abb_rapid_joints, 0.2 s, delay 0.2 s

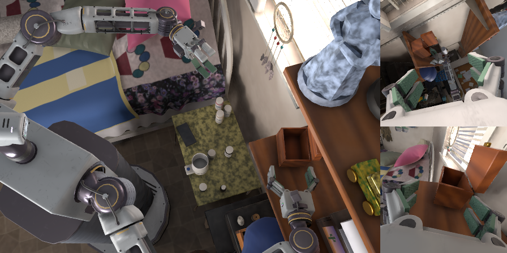R joints 101 128 -92 97 147 -63 110, 377 -693 58, 84 42 -33, 45 -89 0, 106. L joints 111 -3 -115 60 38 57 -20, 535 -322 181, -38 -93 0, -13 5 99, 106. Torso joints 490. Camera 48 -544 1013, 31 20 -93, 48 -88 -3
T_ROB_R: MoveAbsJ [101.2,127.7,-91.7,97.1,147.5,-62.8,109.7], vmax, fine, tool0;
T_ROB_R: g_MoveTo 105.9;
T_ROB_L: MoveAbsJ [111.3,-3.0,-114.9,60.4,38.5,57.2,-20.3], vmax, fine, tool0;
T_ROB_L: g_MoveTo 105.9;
Set_torso [489.9];

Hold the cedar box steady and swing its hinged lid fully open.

T_ROB_R: MoveAbsJ [104.3,135.6,-85.8,105.3,144.0,-67.7,117.5], vmax, fine, tool0;
T_ROB_L: MoveAbsJ [111.1,-3.2,-115.0,60.1,38.5,57.2,-20.3], vmax, fine, tool0;
Set_torso [491.1];
